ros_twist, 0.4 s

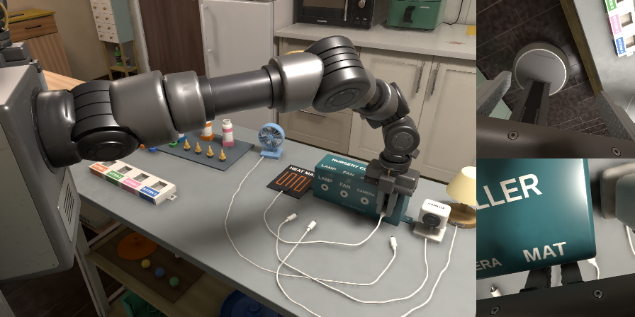R 116 -849 55, -2 3 -100, -79 -61 0, 12. L 383 -54 366, 0 0 -100, 0 -100 0, 110. Base. Camera -495 -327 665, 83 -21 -52, -27 -96 -5

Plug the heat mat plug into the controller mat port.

right_twist: {linear: {x: -0.001, y: 0.000, z: 0.002}, angular: {x: 0.00, y: 0.01, z: 0.00}}
right_gripper: {position: 0.024}
left_twist: {linear: {x: 0.000, y: 0.000, z: 0.000}, angular: {x: 0.00, y: 0.00, z: 0.00}}
left_gripper: {position: 0.110}
cmd_vel: {linear: {x: 0.000, y: 0.000}, angular: {z: 0.000}}
